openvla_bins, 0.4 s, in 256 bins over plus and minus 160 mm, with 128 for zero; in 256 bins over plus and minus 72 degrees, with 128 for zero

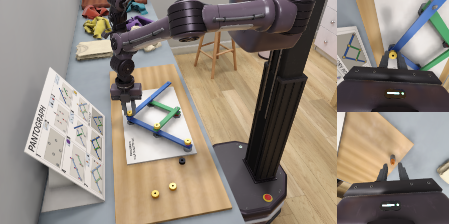R -221 -273 1384, 3 78 63, -77 -38 51, 29. L -152 -1 1093, 3 78 63, 100 -2 -3, 22. Base. Camera 1541, -3 -77 -63

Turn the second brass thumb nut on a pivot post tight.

128 128 128 128 128 128 67 129 128 128 130 190 178 0 128 128 128
